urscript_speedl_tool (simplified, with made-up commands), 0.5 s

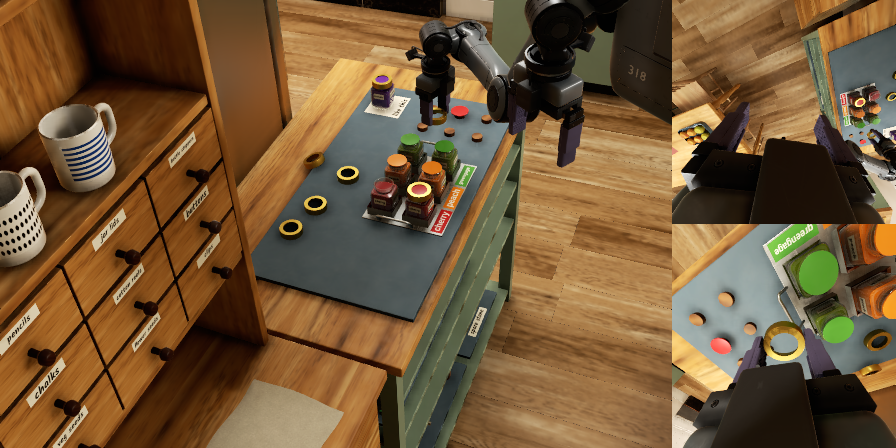R 148 1203 1705, -1 100 0, -69 0 -73, 55. L 249 780 1017, 0 100 0, -55 0 83, 94. Base. Camera 1333, -6 67 74, 100 8 0

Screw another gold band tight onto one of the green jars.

right: speedl(in_tool([0.000, 0.000, 0.000, 0.00, 0.00, 0.00]), a=5)
right: rq_move(138)
left: speedl(in_tool([0.000, 0.000, 0.000, 0.00, 0.00, 0.00]), a=5)
left: rq_move(0)
set_base([0.000, -0.001, 0.246])
